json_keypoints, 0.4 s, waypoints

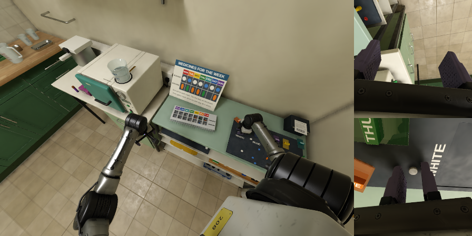R 159 -625 915, 0 0 -100, -62 79 0, 26. L 512 -76 1077, 0 0 -100, 0 100 0, 94. Base. Camera 209 -45 1714, 37 -34 -87, -67 -74 0
{"right": {"points": [158.8, -624.6, 1034.9, 173.1, -643.1, 915.0, 144.7, -606.8, 914.9]}, "left": {"points": [512.2, -76.0, 1196.8, 512.2, -19.0, 1076.8, 512.2, -133.0, 1076.8]}, "base": [0.0, 0.0, 0.000]}

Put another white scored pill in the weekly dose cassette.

{"right": {"points": [158.4, -624.5, 1024.7, 172.8, -643.0, 904.8, 144.4, -606.8, 904.6]}, "left": {"points": [512.1, -75.8, 1196.6, 512.1, -18.8, 1076.6, 512.1, -132.8, 1076.5]}}
